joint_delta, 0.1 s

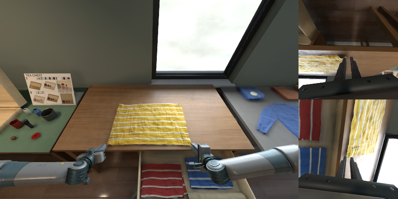R joints 51 57 -119 132 -18 -77 20, 430 -285 848, 70 0 -72, 72 0 70, 15. L joints 36 62 -100 132 -18 -71 111, 428 303 846, 70 0 -72, -13 98 -12, 16. Torso joints 851. Base. Head 0 45. Camera 135 0 1578, 70 0 -71, 0 -100 0

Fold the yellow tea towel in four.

R527514494549551478485500 L521527496547550488470500 B500500500 E500499
